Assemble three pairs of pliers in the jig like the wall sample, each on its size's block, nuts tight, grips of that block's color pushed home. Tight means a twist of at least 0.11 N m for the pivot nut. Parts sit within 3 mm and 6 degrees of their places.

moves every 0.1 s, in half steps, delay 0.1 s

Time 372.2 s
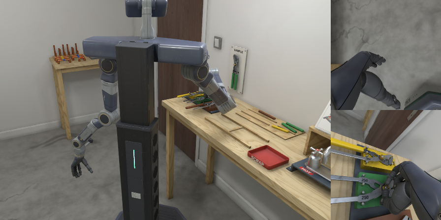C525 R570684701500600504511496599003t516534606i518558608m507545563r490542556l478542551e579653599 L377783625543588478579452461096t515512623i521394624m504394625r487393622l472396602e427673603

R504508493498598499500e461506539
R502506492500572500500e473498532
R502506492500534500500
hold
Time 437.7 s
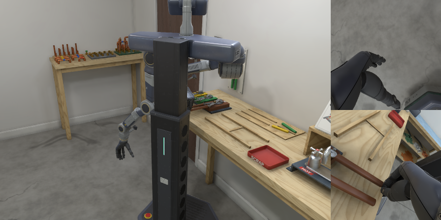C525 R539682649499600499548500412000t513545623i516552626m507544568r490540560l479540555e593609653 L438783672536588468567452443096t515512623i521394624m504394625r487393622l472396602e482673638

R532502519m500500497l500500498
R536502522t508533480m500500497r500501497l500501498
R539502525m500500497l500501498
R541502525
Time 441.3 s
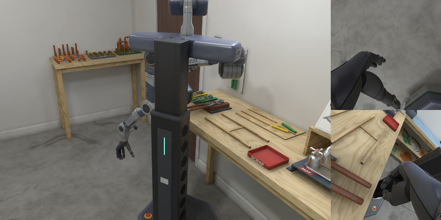C525 R535671647501600500547500412004t508532623i520560627m506542572r490540559l479540553e590603654 L438783673536588468567452443096t515512623i521394624m504394625r487393622l472396602e482673638

Rt503456499i505541499m499553554r500500504l500500503
Rt506467496i504530496m501557537r500499504l500499503
Rt504481495i503520495r500500502
Rt503493498m501519500r500500502l500500502
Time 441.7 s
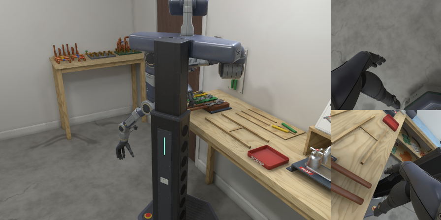C525 R535671647501600500547500412094t513490623i525602625m506595625r490539563l479539556e590603654 L438783673536588468567452443096t515512623i521394624m504394625r487393622l472396602e482673638

Ri500504499m500511500l500500502
Rr500500502
Rt501500500l500500502
Ri499499501r500501501
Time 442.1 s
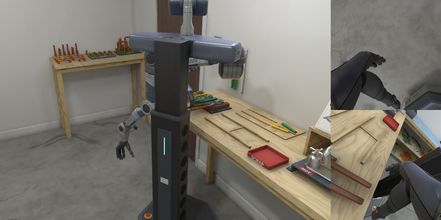C525 R535671647501600500547500412096t514487622i525607624m506606625r490539565l478539558e590603654 L438783673536588468567452443096t515512623i521394624m504394625r487393622l472396602e482673638

R501492498r500501501
R501478498
R501474496e498472501
R501484496e498476501
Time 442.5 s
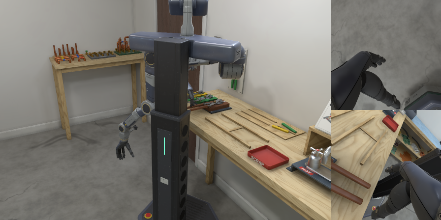C525 R535667647501600500547500412096t515488623i524604625m506606625r490540566l478539559e590600654 L438783673536588468567452443096t515512623i521394624m504394625r487393622l472396602e482673638

Re498492499
hold
R501500498
hold
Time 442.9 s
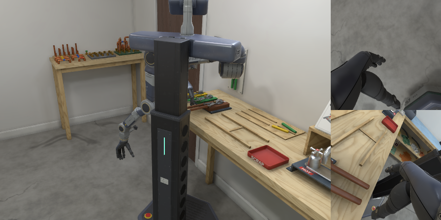C525 R535667647501600500547500412096t515488623i524604625m506606625r490540566l478539559e590599654 L438783673536588468567452443096t515512623i521394624m504394625r487393622l472396602e481673638

hold
B498502499
B494508494
B486519485
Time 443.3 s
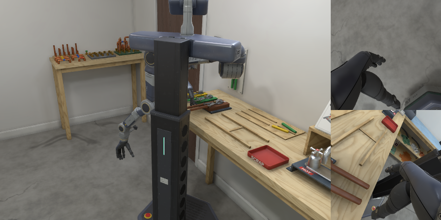C525 R534667647500600500547500412096t515488623i524604625m506606625r490540566l478539559e589599654 L438783673535588468566452443096t515512623i521394624m504394625r487393622l472396602e480673639

B479530475
B473539468
B469546463
B466550460
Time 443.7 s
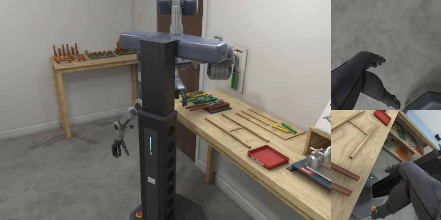C525 R520667645501600500538500408096t515488623i524604625m506606625r490540566l478539559e575599647 L426783680533588465561452437096t515512623i521394624m504394625r487393622l472396602e465673641

B465552459
B466550460
B469546462
B473539468
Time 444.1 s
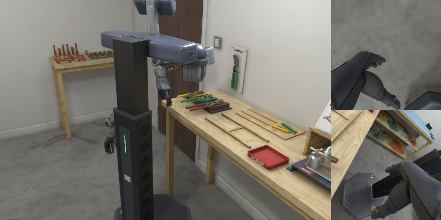C525 R498667644501600500526500403096t515488623i524604625m506606625r490540566l478539559e555599639 L410783692528588461552452429096t515512623i521394624m504394625r487393622l472396602e446673648

B479530475
B486520483
B494509492
hold
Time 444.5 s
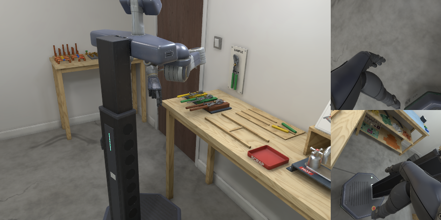C525 R491667645501600500521500402096t515488623i524604625m506606625r490540566l478539559e547599636 L405783696526588460549452427096t515512623i521394624m504394625r487393622l472396602e438673651

hold
hold
hold
hold
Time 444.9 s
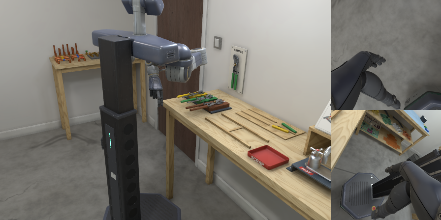C525 R492667645501600500522500402096t515488623i524604625m506606625r490540566l478539559e547599637 L406783695526588459549452427096t515512623i521394624m504394625r487393622l472396602e438673651

hold
hold
hold
hold
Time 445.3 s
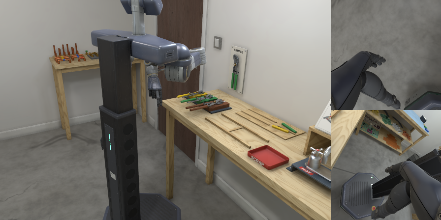C525 R492667645501600500522500402096t515488623i524604625m506606625r490540566l478539559e547599637 L406783695526588460549452427096t515512623i521394624m504394625r487393622l472396602e438673651

hold
hold
hold
R531500502500512500500t500512502i500494501m500494500
R564500509500526500500t500518502i500488501m500488500
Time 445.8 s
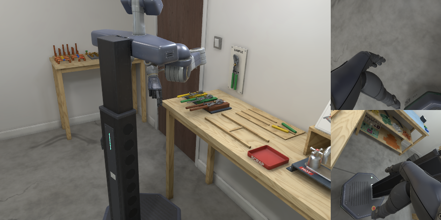C525 R492667645501600500521500402096t515488623i524604625m506606625r490540566l478539559e549599636 L405783695526588460549452427096t515512623i521394624m504394625r487393622l472396602e438673651

R588498513500540500500t500517501i500490500m500488500e580496457
R600498514500550500500t500513500m500488500e585492446
R608500514500558500500t500513500i500494499m500488500e588496434
R609500512500564500500t500516500i500490500m500488500e581500428
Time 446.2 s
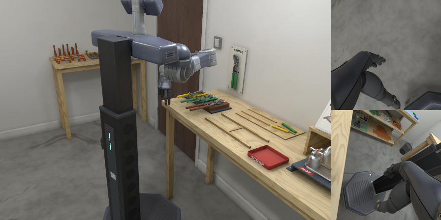C525 R515667649500600499482499402066t515509624i524591626m506589625r490540566l478539559e567599624 L406783695526588460549452427096t515512623i521394624m504394625r487393622l472396602e438673651

R607498510501568498500t500514500i500489500m500488500e574500424
R607498510501570498500t500510500i500490500m500488500e564500422
R608500508500574500500t500508500i500489500m500488500e558500420
R606500507502576501500t500501500i500488500m500488500e548502422
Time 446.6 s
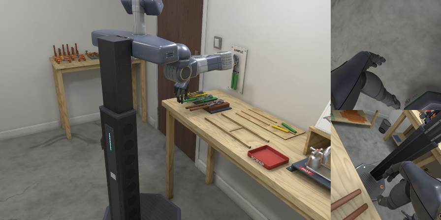C525 R536667651500600499440499420039t515523624i524579626m506576625r490540566l478539559e581599607 L406783695526588460549452427096t515512623i521394624m504394625r487393622l472396602e438673651

R602500504501576498500t500502500i500492500m500495500e541504422
R601498502501576498500t500502500i500493500m500496500e534504426
R597498501500576500500t500509498i500496499m500496499r500500499e528506427 Le500500500
R595498500502576501500t500502500m500498500r499500500e523504429
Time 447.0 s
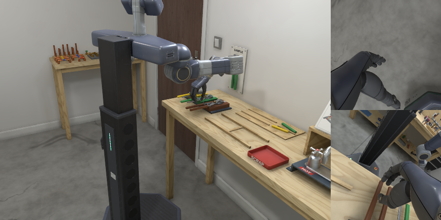C525 R561667652500600499404500473024t515528624i524567626m506567625r490540566l478539559e589600590 L406783695526588460549452427096t515512623i521394624m504394625r487393622l472396602e438673651

R594500498502576501500i500499500e517504428
R594500496501576498500r500500501e513504433
R593498493501576498500e509502434
R591500491501576498500e506498438
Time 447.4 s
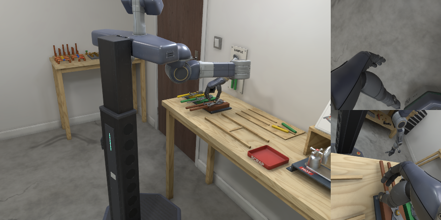C525 R579667652500600499403500524023t515528624i524566626m506566625r490540566l478539559e592600574 L406783695526588460549452427096t515512623i521394624m504394625r487393622l472396602e438673651

R592500489500576500500e503498441
R592500489500576500500e499498442
R590498487501576498500e499494448
R589498482501576498500e496488451
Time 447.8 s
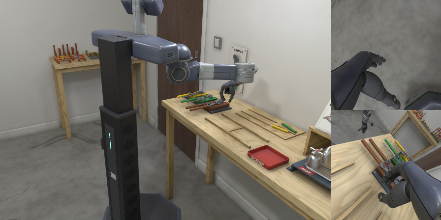C525 R600667649499600499432500573023t515528625i524566626m506566625r490540566l478539559e592599562 L406783695526588460549452427096t515512623i521394624m504394625r487393622l472396602e438673651

R591498478501576498500e495486455
R591498476501576498500e495482464
R592498473501576498500e496480470
R593498469500576500500e495470480
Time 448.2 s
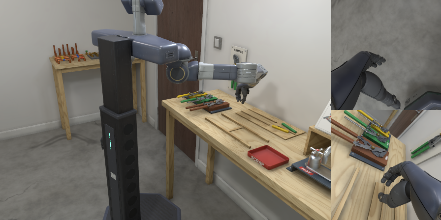C525 R620667645500600500483500599023t515528625i524566626m506566625r490540566l478539559e591596554 L406783695526588460549452427096t515512623i521394624m504394625r487393622l472396602e437672651

R593498462500578500500e495460488
R594500459501578498500e496458499
R593498452501576498500e497458510
R590498447501574498500e497456520
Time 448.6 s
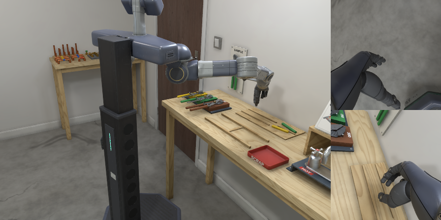C525 R641667636499600500541500591023t515528625i524566626m506566625r490540566l478539559e590587553 L406783695526588460549452427096t515512623i521394624m504394625r487393622l472396602e438673651

R588498441500570500500e498468522
R585498436500566500500e500486516
R579504428498562499500e502508507
R572512424498558499500e504524501
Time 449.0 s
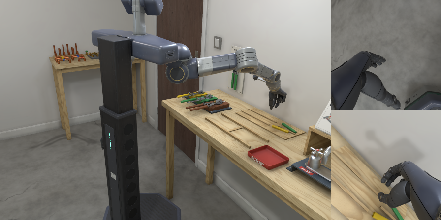C525 R662667620499600500584500555023t515528625i524566626m506566625r490540566l478539559e590584556 L406783695526588460549452427096t515512623i521394624m504394625r487393622l472396602e437673651

R563532428500550500500e505548495
R550548435501538498500e509558498
R528556456498520499500
R512550478498506499500
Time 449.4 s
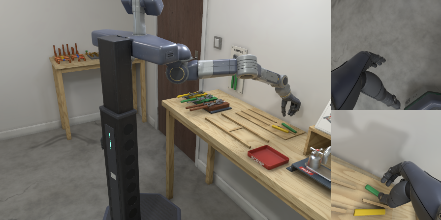C525 R673675607500600500595500530023t515528625i524566626m506566625r490540566l478539559e591594555 L406783695526588460549452427096t515512623i521394624m504394625r487393622l472396602e437672651

R502528494
R498508499
hold
hold
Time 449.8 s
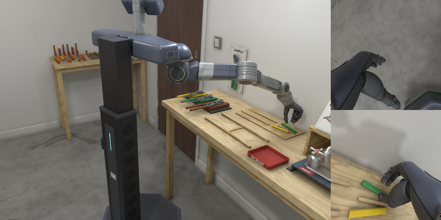C525 R674681606500600500596500529023t515528625i524566626m506566625r490540566l478539559e591597556 L406783695526588460549452427096t515512623i521394624m504394625r487393622l472396602e437672651

hold
hold
R498496501
hold
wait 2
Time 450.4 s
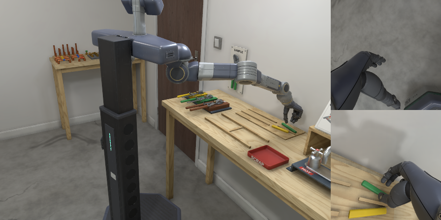C525 R674681606500600500596500529023t515528625i524566626m506566625r490540566l478539559e591597556 L406783695526588460549452427096t515512623i521394624m504394625r487393622l472396602e437672651

hold
R498502501
R496518507
R494534513502502499500
R496538509e500536508
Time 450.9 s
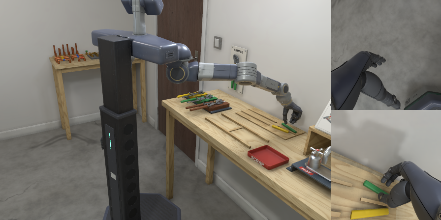C525 R674685608500600500596500529023t515528625i524566626m506566625r490540566l478539559e591600557 L406783695526588460549452427096t515512623i521394624m504394625r487393622l472396602e437672651

R498534501
R499520498
hold
hold
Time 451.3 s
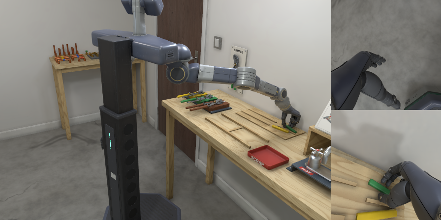C525 R674689608500600501596500529024t515528624i524566626m506566625r490540566l478539559e591604558 L406783695526588460549452427096t515512623i521394624m504394625r487393622l472396602e438673651

Rt500505500i500495500m500495500
Ri500494500
Rt500506500i500494500m500495500
Rt500507500i500494500m500494500
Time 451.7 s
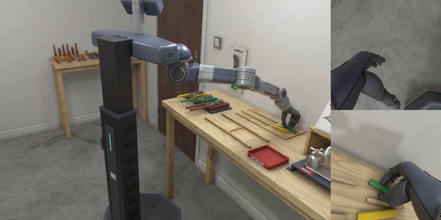C525 R673689608500600501596500529016t515530625i524561626m506561626r490540566l478539559e591604558 L406783695526588460549452427096t515512623i521394624m504394625r487393622l472396602e438673651

Ri500494500m500495500
Rt500502499i500498499m500497499
Rt500507497i499497498r500500499
Rt501512496i499496498m500497498r500500497l501500498
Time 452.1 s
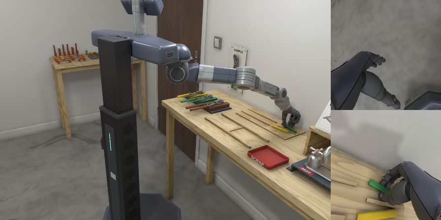C525 R674689609500600501596500528013t515530625i524558626m506559626r490540566l478539559e591604558 L406783695526588460549452427096t515512623i521394624m504394625r487393622l472396602e438673651

Rt501516495i499494498m500496497
Rt501514496r500500497l501501497
Rm500495498r500500497
Rr500500497l501500498
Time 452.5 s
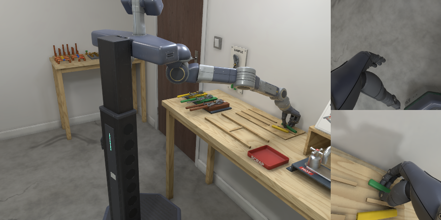C525 R674689609500600501596500528012t515532624i524558625m506559625r490540562l479540556e591605558 L406783695526588460549452427096t515512623i521394624m504394625r487393622l472396602e438673651

Rr500500497l500500498
hold
Rt502513497r500500497l500500498
R498498499
R498472499r500501497l500501498
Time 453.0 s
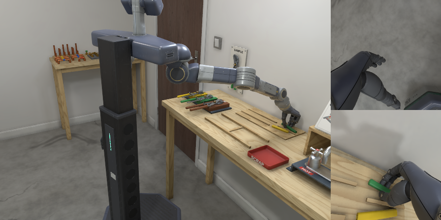C525 R673689609500600501596500529012t515532624i524558625m507559625r490540559l479540554e591604558 L406783695526588460549452427096t515512623i521394624m504394625r487393622l472396602e438673651

R493442502
R470422511
R441422520500498500500r499501499l500501499
R416442528500492500500
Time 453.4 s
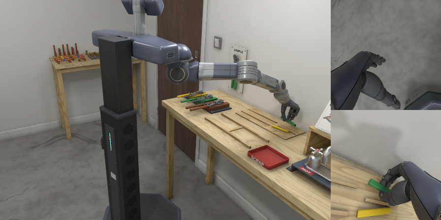C525 R668675611500600501596499529012t515532625i524558626m507559625r490541557l478541552e590591553 L406783695526588460549452427096t515512623i521394624m504394625r487393622l472396602e438673651

R402464534500486500500
R397482539499478502500m499494497r500502499e488466474
R395492538499472502500e490494466
R395496538500466500500
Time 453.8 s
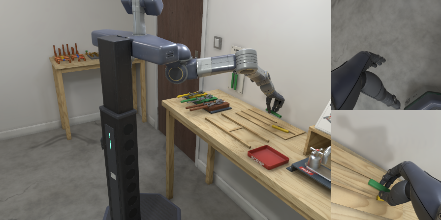C525 R646670619500600500590500543012t515532625i524558626m506559625r490543556l478542551e587583546 L406783695526588460549452427096t515512623i521394624m504394625r487393622l472396602e438673651

R395498536500464500500e493506473
R395498538499462502500e495514478
R395500538499462502500
R397500539502460501500
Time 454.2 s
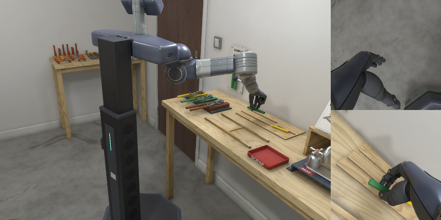C525 R624670628500600500575500567012t515532625i524558626m506559625r490543556l478542551e586584541 L406783695526588460549452427096t515512623i521394624m504394625r487393622l472396602e438673651

R397500539502458501500e501496504
R395500538499456502500e503492511
R395500538499456502500e505492520
R395500538500456500500e507494527
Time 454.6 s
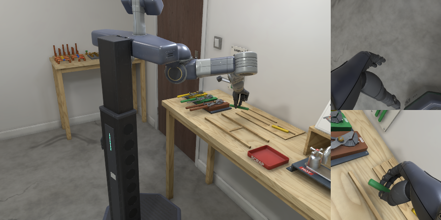C525 R598670638500600500546500589012t515532625i524558626m506559625r490543556l478542551e587583543 L406783695526588460549452427096t515512623i521394624m504394625r487393622l472396602e438673651

R395498538500454500500e508492531
R397498539499454502500e511512528
R397500537499456502500e513528528
R395500536500458500500e514520543
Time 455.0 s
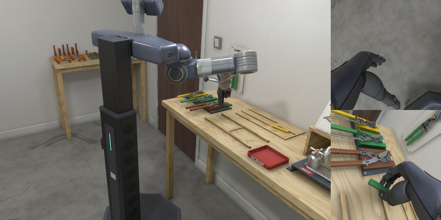C525 R579670646500600500517500599012t515532625i524558626m506559625r490543556l478542551e589586550 L406783695526588460549452427096t515512623i521394624m504394625r487393622l472396602e438673651

R395498538502458501500e512508557
R395498538502458501500e510506565
R397500537500460500500e508510570
R395500536500462500500e505510576
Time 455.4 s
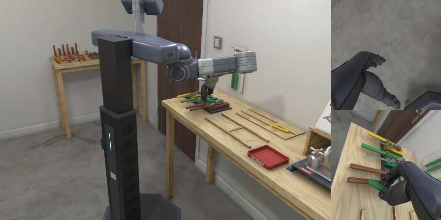C525 R556670654500600500486500599012t515532625i524558626m506559625r490543556l478542551e591587564 L406783695526588460549452427096t515512623i521394624m504394625r487393622l472396602e437672651

R397500537499464502500e499510582
R397500537499466502500e494514585
R397502537500468500500e489516588
R400514536502472501500e482524590
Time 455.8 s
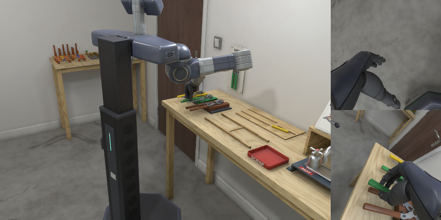C525 R534670663500600499461500592012t515532625i524558626m506559625r490543556l478542551e590590583 L406783695526588460549452427096t515512623i521394624m504394625r487393622l472396602e438673651

R411528532502478501500e478530585
R439538521
R466540510
R487526501500500500500
